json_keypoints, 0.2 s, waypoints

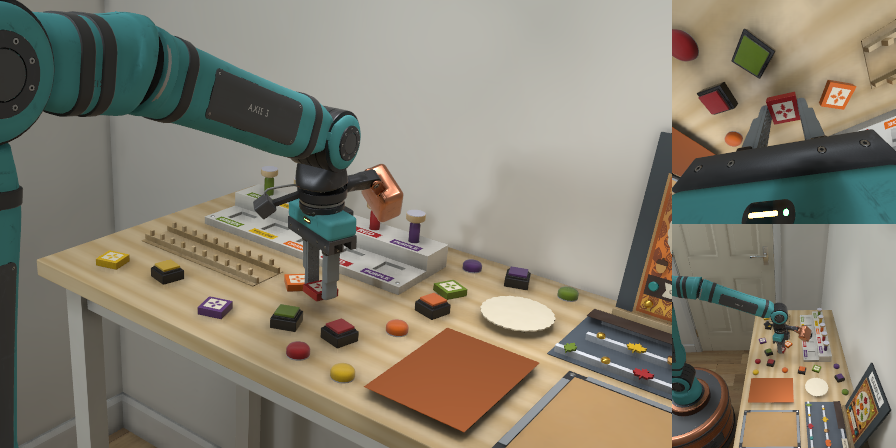R 651 -7 839, 3 -1 -100, 38 92 0, 37. Base. Camera -275 -630 1380, 78 51 -37, 56 -83 5
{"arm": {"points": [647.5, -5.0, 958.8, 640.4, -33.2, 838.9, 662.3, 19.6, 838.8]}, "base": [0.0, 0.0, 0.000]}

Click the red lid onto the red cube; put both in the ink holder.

{"arm": {"points": [593.1, -75.0, 1003.3, 589.6, -98.2, 883.3, 604.0, -54.0, 883.4]}, "base": [0.3, 0.0, 0.000]}
